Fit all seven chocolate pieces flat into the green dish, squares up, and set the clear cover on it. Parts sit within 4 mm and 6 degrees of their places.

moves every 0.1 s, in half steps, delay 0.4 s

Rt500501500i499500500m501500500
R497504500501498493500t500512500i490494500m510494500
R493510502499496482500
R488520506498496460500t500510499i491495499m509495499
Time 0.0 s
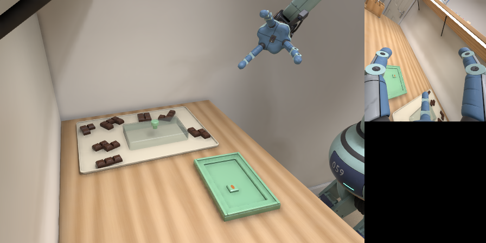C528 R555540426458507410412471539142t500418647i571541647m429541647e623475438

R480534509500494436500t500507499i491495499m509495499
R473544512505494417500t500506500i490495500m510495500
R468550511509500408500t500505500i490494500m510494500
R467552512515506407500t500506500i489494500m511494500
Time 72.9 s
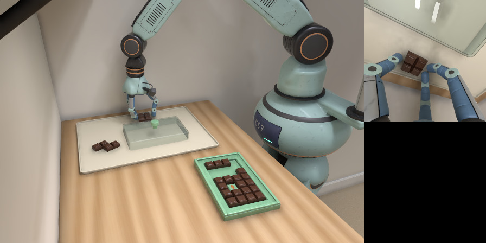C528 R461614472498600499404498474040t500440646i510506647m490506647e523490469

hold
Rt500514500
hold
Rt500513500
Rt500514499i500498500
Rt500514499i499495500m500496499
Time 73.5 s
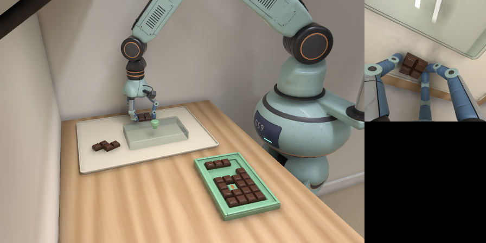C528 R461615472498600499404498474040t500440646i510506647m490506647e522491469

Rt500514498i499493499m500493498
Ri498491497m501492497
Ri497491496m502491496
Rm503490496
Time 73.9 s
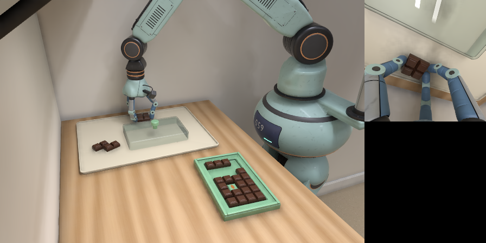C528 R461615472498600499404498474035t500450647i510509647m490509647e522491469

hold
hold
R501482498
R504462495
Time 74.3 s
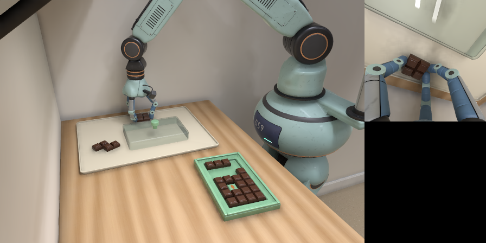C528 R461615472498600499404498474034t500451647i510508647m490508647e522491469

R516438480501500508500
R534424458499500517500
R555426431498498522500
R570444412497498523500
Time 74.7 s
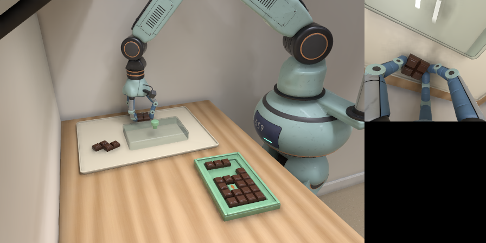C528 R461615472498600499403498474034t500450647i509508647m489508646e523490469

R577460400495498516500
R581472395492500507500
R580482393493498499500
R581488391492498497500
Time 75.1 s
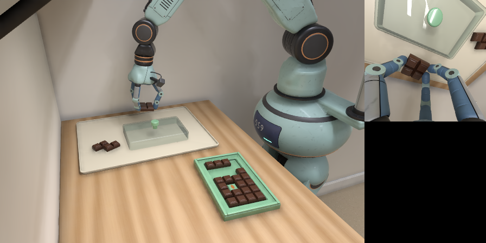C528 R467599463487599499404487473034t500450647i509508647m489508646e536476464

R581496391494498495500
R580502390494498495500
R580508390493498492500
R580514390496498489500
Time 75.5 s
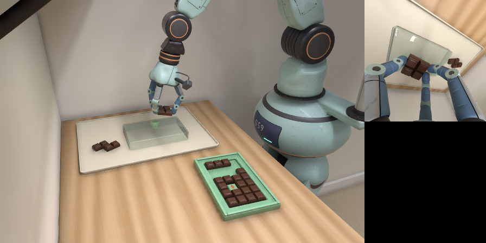C528 R484592440479598495406478473034t500450647i509508647m489508646e552465456

R579526391502498484500
R571536401509498482500
R555550421512498482500
R536560445510498485500
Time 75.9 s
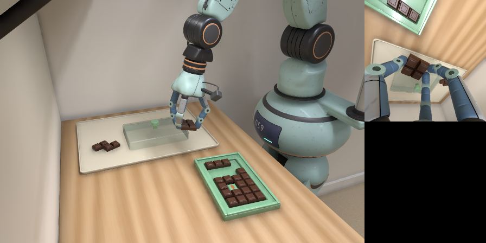C528 R502592416481598491406480473034t500450647i509508647m489508646e560463449

R518552471505500491500
R506534492
R503518500
R500506500
